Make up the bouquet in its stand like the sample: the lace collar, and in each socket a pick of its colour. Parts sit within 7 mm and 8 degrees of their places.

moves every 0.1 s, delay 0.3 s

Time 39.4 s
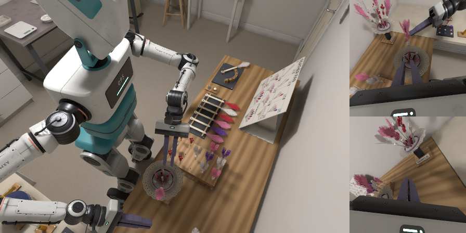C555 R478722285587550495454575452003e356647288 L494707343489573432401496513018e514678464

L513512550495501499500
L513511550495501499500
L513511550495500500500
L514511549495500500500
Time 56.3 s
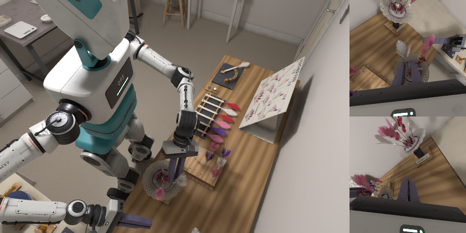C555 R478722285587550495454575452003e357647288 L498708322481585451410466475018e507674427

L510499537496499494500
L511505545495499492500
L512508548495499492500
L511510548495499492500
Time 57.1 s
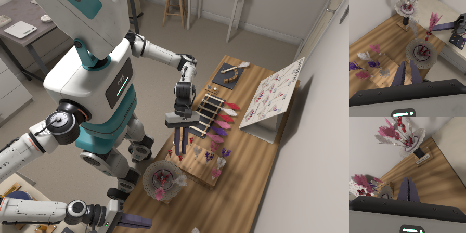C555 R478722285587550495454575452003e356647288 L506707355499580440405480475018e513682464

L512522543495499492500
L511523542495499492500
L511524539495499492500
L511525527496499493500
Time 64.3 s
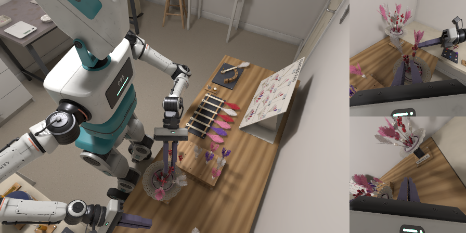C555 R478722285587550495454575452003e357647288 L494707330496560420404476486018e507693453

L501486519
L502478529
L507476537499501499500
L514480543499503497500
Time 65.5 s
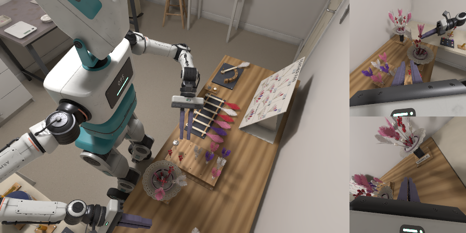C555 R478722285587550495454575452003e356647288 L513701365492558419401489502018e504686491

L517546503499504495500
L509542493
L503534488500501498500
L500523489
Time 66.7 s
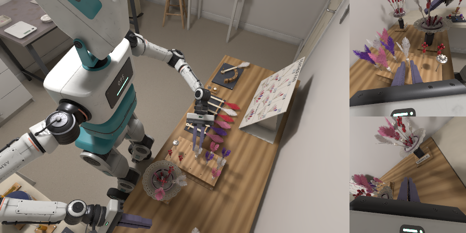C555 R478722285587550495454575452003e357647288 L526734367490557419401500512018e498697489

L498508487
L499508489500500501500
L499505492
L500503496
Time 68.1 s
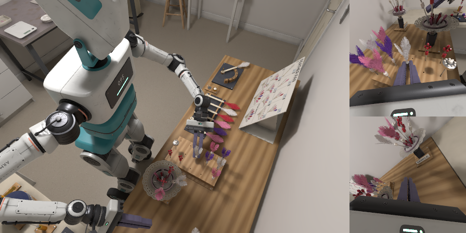C555 R478722285587550495454575452003e357647288 L525738360489557419401499512011e499699482

L500482500501500499500
L500473500502500497500
L499468500502501496500
L494465497504502493500
L485466493505502491500
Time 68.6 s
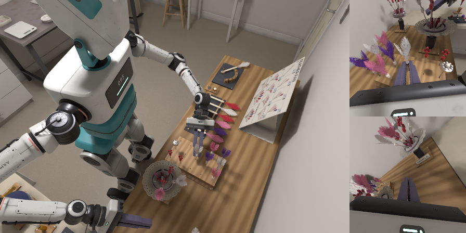C555 R478722285587550495454575452003e357647288 L525731360491559420401501512011e501696483

L475467488505502491500
L467468486505502492500
L463469483504502493500
L462472480504502493500e514485469
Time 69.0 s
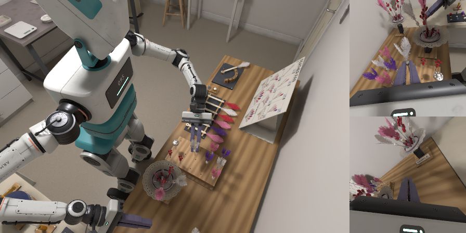C555 R478722285587550495454575452003e357647288 L520718358495564423402511515011e505691482

L461476477504502493500
L460480474504502494500
L460485471503502495500
L461489469503502495500
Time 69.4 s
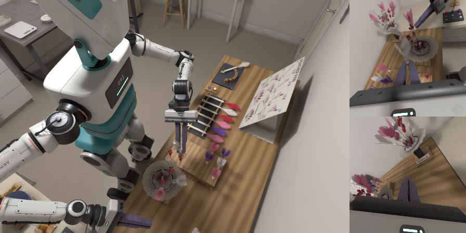C555 R478722285587550495454575452003e357647288 L502704349502569428404522519011e512683467

L461493467503501495500
L462496466502501495500
L468500468502501496500
L476504471502501497500
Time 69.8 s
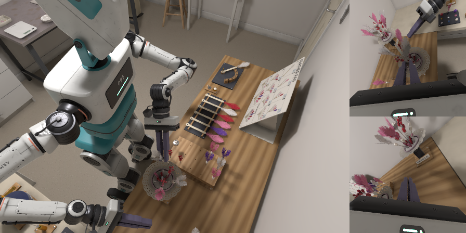C555 R478722285587550495454575452003e357647288 L485699335506573431407529522011e512678443

L487507478
L496509486
L500506493
hold
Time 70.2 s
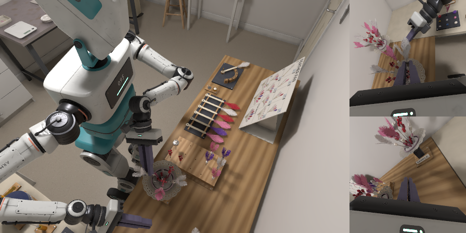C555 R477722285587550495454575452003e357647288 L474700323509574434409533524011e506675427

hold
hold
L499501500
L499502498
L498503496500500499500
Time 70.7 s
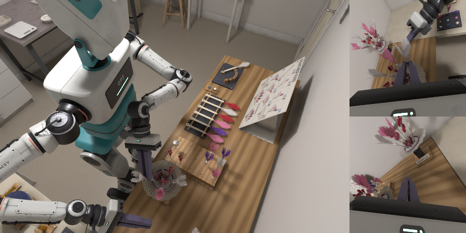C555 R478722285587550495454575452003e357647288 L474701321509574433409533524011e506676426

L498504496
L500504498
L502504500
L503505501
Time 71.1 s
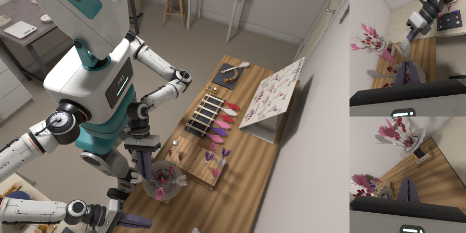C555 R478722285587550495454575452003e357647288 L473703320509574433409534524011e505677425

L502505501
L501505501
L502505501
L502505502
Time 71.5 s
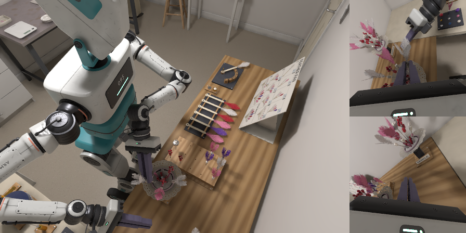C555 R478722285587550495454575452003e357647288 L474705320509574433409534524011e505677426

L502505502
L502505501
L503505501
L503505501
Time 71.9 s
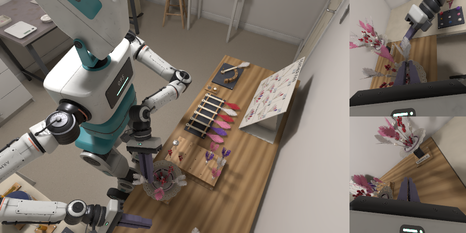C555 R478722285587550495454575452003e357647288 L475707320509574433409534524011e505679427

L502505501
L501504501
hold
hold
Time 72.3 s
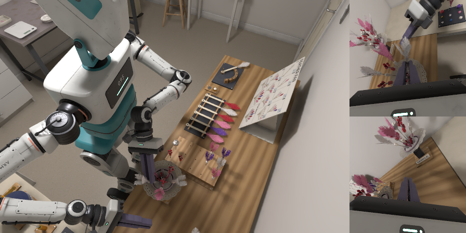C555 R478722285587550495454575452003e357647288 L476709321509574433409534524011e506680429

L501501500500500500507
hold
hold
hold
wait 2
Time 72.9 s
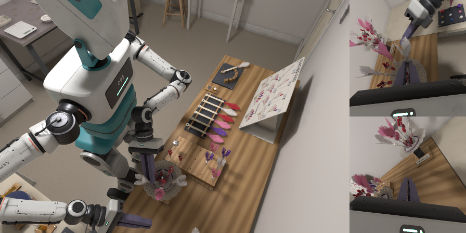C555 R477722285587550495454575452003e357647288 L476709321509573433409534524011e506680429

L499497503
L499492507
L500488512
L501486516500501501500
L508491522500502503500
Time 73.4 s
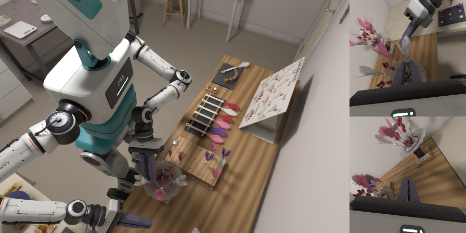C555 R478722285587550495454575452003e357647288 L476709322509574433409534524018e506680430

L519499529500504506500
L527506534500506508500
L530510536499507509500
L531512535499507510500
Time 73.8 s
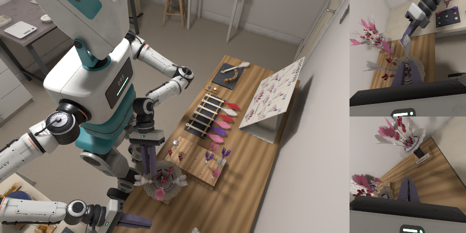C555 R477722285587550495454575452003e356647288 L478704330506574433409531526018e510680440

L531515534499507510500
L531519533500507509500
L530523531500507509500
L528525529500507509500
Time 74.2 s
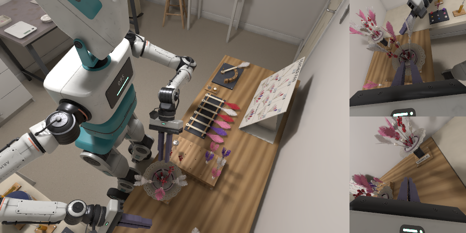C555 R478722285587550495454575452003e356647288 L492709346488572432408518535018e512684464

L527527527499506508500
L522528520499505507500
L513528508500504505500
L504524498500503503500
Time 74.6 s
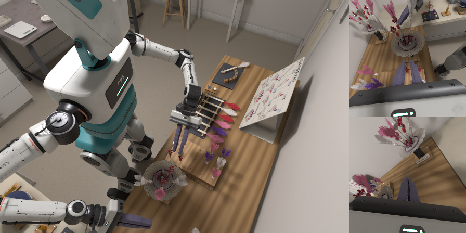C555 R478722285587550495454575452003e356647288 L505719359472569434411506545018e509687477

L498518493
L497510494
L498504496
hold
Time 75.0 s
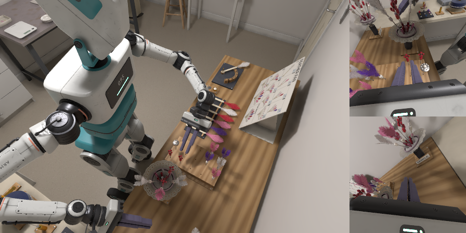C555 R478722285587550495454575452003e357647288 L510730362463566435413500549018e506692475

L500500500
hold
L498502498
L495507493501501500500
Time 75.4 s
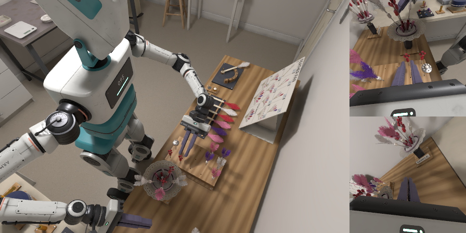C555 R478722285587550495454575452003e357647288 L509732360463566435413500549018e506692474

L493511489
L493511488
L495508492
L498503496
hold
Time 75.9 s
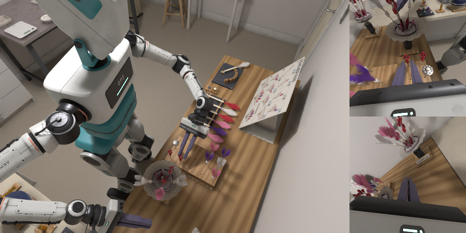C555 R478722285587550495454575452003e357647288 L507734358463567436413500550018e506693471

hold
L500500500500500500491
hold
hold
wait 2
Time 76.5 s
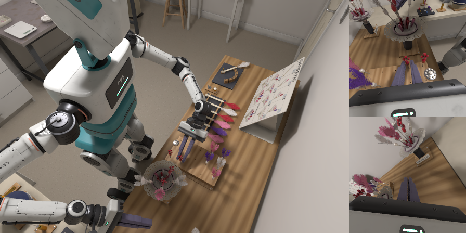C555 R478722285587550495454575452003e357647288 L506736355463567436413500550018e506694470

hold
L500495500
L500486500500500500497e505492502
L500475500500499499506e508487503
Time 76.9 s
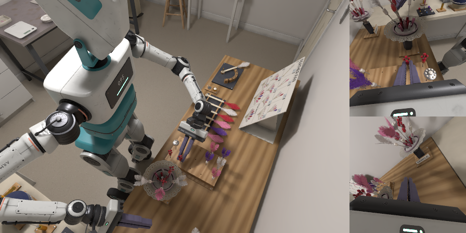C555 R478722285587550495454575452003e357647288 L506736355463567436413500550011e506694470

L500465500e509484503
L500456499500498498500
L499451498500497497500
L493452493500495496500
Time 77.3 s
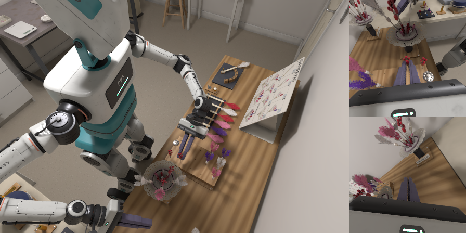C555 R478722285587550495454575452003e356647288 L506726355464567435413501549011e509689471

L484457484500493494500
L474467476500493493500
L467477470500493493500
L465484466500492494500
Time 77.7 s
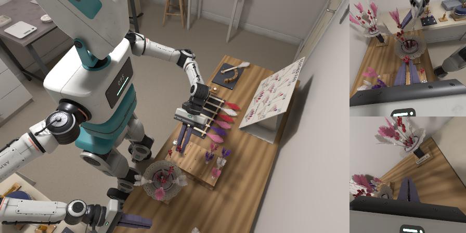C555 R478722285587550495454575452003e357647288 L502706352474570433410507542011e513680469

L464488465500492494500
L467491467500493494500
L472495469500494495500
L480500474499496496500
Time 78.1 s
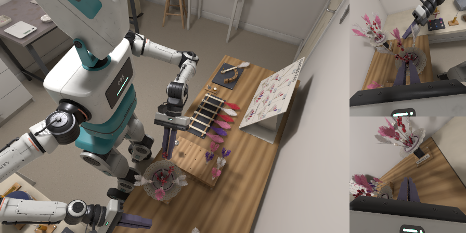C555 R478722285587550495454575452003e357647288 L487698338489572431407516532011e515674452

L490505480499498498500
L497506488
hold
hold
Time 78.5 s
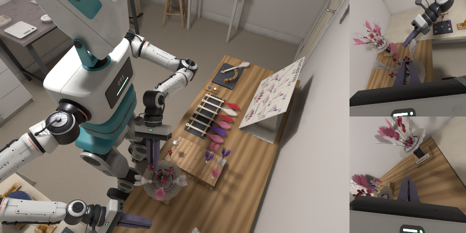C555 R477722285587550495454575452003e357647288 L478698326498572431406522526011e512672437

hold
L500502501
L501504501
L501505500
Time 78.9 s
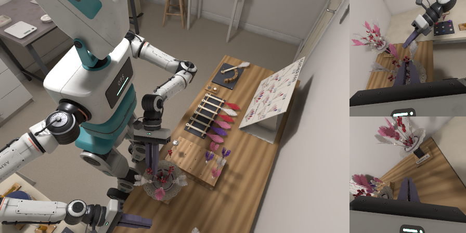C555 R478722285587550495454575452003e357647288 L478698325498572431406522525011e512673436

L501505500
L501505500
L501505501
L502506501
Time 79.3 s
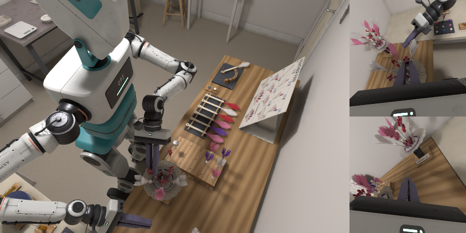C555 R478722285587550495454575452003e357647288 L479700325498572431406522526011e512674437

L501506500
L501505500
L501505501
L502506501
